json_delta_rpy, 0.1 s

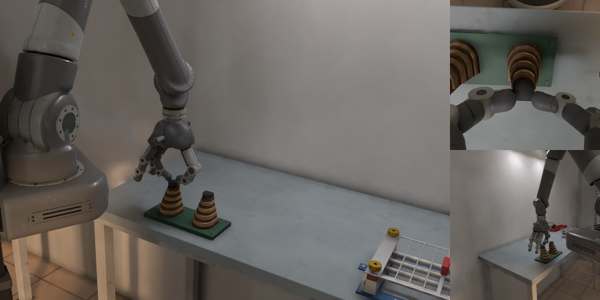R 421 144 99, 0 0 -100, -43 90 0, 17, tips 0 -23 158, 30 98 175, 0 18 160, -30 95 176. Base. Camera -145 -922 638, 53 77 -35, 83 -55 5

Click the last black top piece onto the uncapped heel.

{"arm": {"position": {"x": 0.2, "y": -0.4, "z": -3.0}, "grip": 0.01}}
